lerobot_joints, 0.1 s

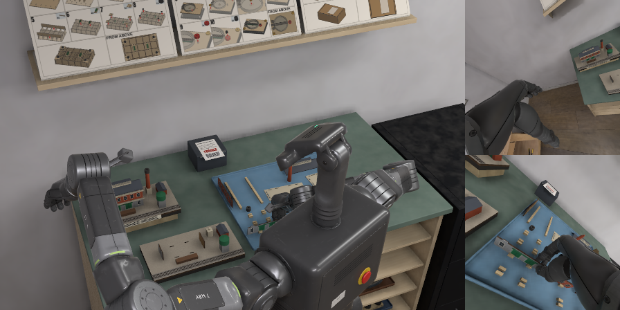R joints 22 65 -54 127 11 -77 87, 372 -307 36, 7 -3 -100, 92 -40 7, 1, tips 15 39 125, 24 54 127, 6 55 126, -10 40 66, -21 39 60. L joints 5 119 25 101 112 -76 23, 381 395 501, 0 0 -100, -100 0 0, 96, tips 15 12 123, 21 -106 124, 4 -106 125, -13 -107 122, -28 -104 102. Torso joints 395. Base. Camera -587 888 1454, 56 -57 -60, -71 -71 1
{"right_j1.pos": 21.5, "right_j2.pos": 64.8, "right_j3.pos": -54.4, "right_j4.pos": 127.0, "right_j5.pos": 11.2, "right_j6.pos": -77.1, "right_j7.pos": 87.2, "right_grip.pos": 1, "right_thumb_x.pos": 14.6, "right_thumb_y.pos": 38.6, "right_thumb_z.pos": 124.9, "right_index_x.pos": 24.0, "right_index_y.pos": 54.3, "right_index_z.pos": 126.6, "right_middle_x.pos": 6.4, "right_middle_y.pos": 55.2, "right_middle_z.pos": 125.7, "right_ring_x.pos": -10.4, "right_ring_y.pos": 40.2, "right_ring_z.pos": 65.9, "right_little_x.pos": -21.1, "right_little_y.pos": 39.3, "right_little_z.pos": 59.7, "left_j1.pos": 4.9, "left_j2.pos": 118.8, "left_j3.pos": 24.9, "left_j4.pos": 101.4, "left_j5.pos": 112.4, "left_j6.pos": -75.9, "left_j7.pos": 22.6, "left_grip.pos": 100, "left_thumb_x.pos": 15.0, "left_thumb_y.pos": 12.0, "left_thumb_z.pos": 123.1, "left_index_x.pos": 21.1, "left_index_y.pos": -105.6, "left_index_z.pos": 124.2, "left_middle_x.pos": 4.0, "left_middle_y.pos": -106.2, "left_middle_z.pos": 125.3, "left_ring_x.pos": -12.5, "left_ring_y.pos": -106.9, "left_ring_z.pos": 121.5, "left_little_x.pos": -28.1, "left_little_y.pos": -104.4, "left_little_z.pos": 102.2, "t1.pos": 394.5, "forward.pos": 0.0, "left.pos": 0.0, "turn_left.pos": 0.0}

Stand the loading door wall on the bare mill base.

{"right_j1.pos": 21.6, "right_j2.pos": 64.8, "right_j3.pos": -54.3, "right_j4.pos": 127.2, "right_j5.pos": 11.3, "right_j6.pos": -77.2, "right_j7.pos": 87.2, "right_grip.pos": 0, "right_thumb_x.pos": 14.6, "right_thumb_y.pos": 41.9, "right_thumb_z.pos": 124.6, "right_index_x.pos": 23.6, "right_index_y.pos": 50.4, "right_index_z.pos": 125.9, "right_middle_x.pos": 6.3, "right_middle_y.pos": 51.4, "right_middle_z.pos": 125.5, "right_ring_x.pos": -10.4, "right_ring_y.pos": 40.2, "right_ring_z.pos": 65.8, "right_little_x.pos": -20.7, "right_little_y.pos": 39.4, "right_little_z.pos": 59.9, "left_j1.pos": 4.9, "left_j2.pos": 118.8, "left_j3.pos": 24.9, "left_j4.pos": 101.3, "left_j5.pos": 112.4, "left_j6.pos": -75.9, "left_j7.pos": 22.6, "left_grip.pos": 100, "left_thumb_x.pos": 15.0, "left_thumb_y.pos": 12.0, "left_thumb_z.pos": 123.1, "left_index_x.pos": 21.1, "left_index_y.pos": -105.6, "left_index_z.pos": 124.2, "left_middle_x.pos": 4.0, "left_middle_y.pos": -106.2, "left_middle_z.pos": 125.3, "left_ring_x.pos": -12.6, "left_ring_y.pos": -106.9, "left_ring_z.pos": 121.5, "left_little_x.pos": -28.2, "left_little_y.pos": -104.3, "left_little_z.pos": 102.2, "t1.pos": 394.5, "forward.pos": 0.0, "left.pos": 0.0, "turn_left.pos": 0.0}
